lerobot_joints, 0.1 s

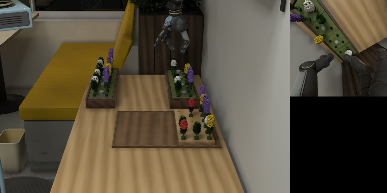R joints 19 61 17 78 -18 36 -106, 884 -111 215, 14 4 -99, -32 95 0, 30, tips 0 -28 176, 30 114 165, 0 26 178, -30 117 164. Torso joints 749. Base. Camera -223 -1707 780, 46 80 -39, 87 -50 0
{"j1.pos": 19.1, "j2.pos": 61.3, "j3.pos": 16.8, "j4.pos": 77.9, "j5.pos": -18.2, "j6.pos": 35.6, "j7.pos": -106.0, "grip.pos": 20, "thumb_x.pos": 0.0, "thumb_y.pos": -27.6, "thumb_z.pos": 176.1, "index_x.pos": 30.3, "index_y.pos": 114.4, "index_z.pos": 165.1, "middle_x.pos": 0.0, "middle_y.pos": 25.6, "middle_z.pos": 177.8, "ring_x.pos": -30.3, "ring_y.pos": 117.0, "ring_z.pos": 163.6, "t1.pos": 748.8, "forward.pos": 0.0, "left.pos": 0.0, "turn_left.pos": 0.0}

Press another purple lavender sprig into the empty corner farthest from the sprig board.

{"j1.pos": 25.3, "j2.pos": 60.4, "j3.pos": 18.7, "j4.pos": 80.7, "j5.pos": -18.4, "j6.pos": 33.7, "j7.pos": -110.6, "grip.pos": 19, "thumb_x.pos": 0.0, "thumb_y.pos": -27.8, "thumb_z.pos": 175.9, "index_x.pos": 30.3, "index_y.pos": 123.6, "index_z.pos": 157.8, "middle_x.pos": 0.0, "middle_y.pos": 25.8, "middle_z.pos": 177.6, "ring_x.pos": -30.3, "ring_y.pos": 123.4, "ring_z.pos": 157.7, "t1.pos": 748.7, "forward.pos": 0.0, "left.pos": 0.0, "turn_left.pos": 0.0}
